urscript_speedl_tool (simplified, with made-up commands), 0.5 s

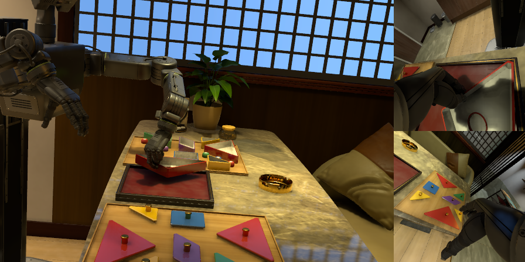R -277 276 1068, 0 100 0, 97 0 -23, 81, tips 13 -10 103, 18 89 104, 3 90 105, -11 90 102, -24 88 86. L -86 477 1476, 16 97 18, 67 -24 70, 0, tips 12 -33 104, 20 -42 105, 5 -43 105, -9 -36 47, -18 -35 43. Base. Camera 539, 2 23 97, 100 -10 0

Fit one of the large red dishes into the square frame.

right: speedl(in_tool([0.000, 0.000, 0.000, 0.00, 0.00, 0.00]), a=5)
right: rq_move(0)
right: set_thumb([0.000, 0.000, 0.000])
right: set_index([0.000, 0.000, 0.000])
right: set_middle([0.000, 0.000, 0.000])
right: set_ring([0.000, 0.000, 0.000])
right: set_little([0.000, 0.000, 0.000])
left: speedl(in_tool([0.001, -0.006, 0.028, -0.01, 0.05, -0.16]), a=5)
left: rq_move(255)
left: set_thumb([0.000, 0.000, 0.000])
left: set_index([0.000, 0.000, 0.000])
left: set_middle([0.000, 0.000, 0.000])
left: set_ring([0.000, 0.000, 0.000])
left: set_little([0.000, 0.000, 0.000])
set_base([0.000, 0.000, 0.000])
